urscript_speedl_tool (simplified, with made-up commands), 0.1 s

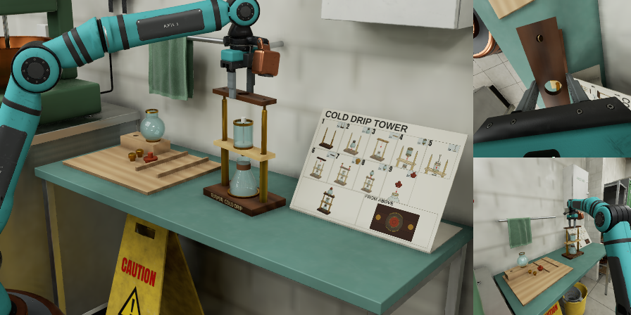R 13 368 1702, -1 100 0, 77 1 64, 53. Camera 1466, 0 31 95, 100 0 0

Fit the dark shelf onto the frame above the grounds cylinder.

speedl(in_tool([-0.003, 0.001, 0.036, 0.00, 0.00, 0.00]), a=5)
rq_move(155)
